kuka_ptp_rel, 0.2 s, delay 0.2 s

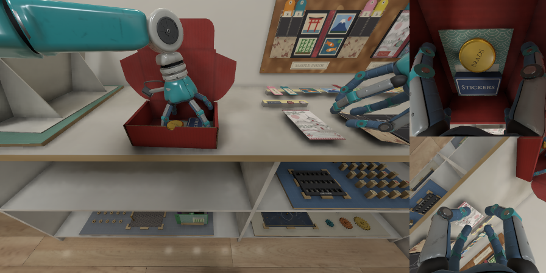R joints 18 66 -22 139 50 -73 53, 402 -278 934, 54 24 -80, 82 5 57, 38, tips 0 -26 123, 26 0 123, 0 26 123, -26 0 123. L joints 68 23 -64 71 76 -79 -82, 509 44 840, -1 -20 -98, 75 64 -14, 126, tips 0 88 113, 87 0 114, 0 -86 114, -86 0 114. Torso joints 450. Base. Head 0 38. Camera 163 0 1056, 79 0 -62, 0 -100 0

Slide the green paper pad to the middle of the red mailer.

R: GRIP(38.3)
L: PTP_REL {A1 1.57, A2 -2.60, A3 -2.29, A4 -3.15, A5 -1.57, A6 -2.21, A7 0.64}
L: SET_middle({middle_x 0.0, middle_y -1.2, middle_z -0.5})
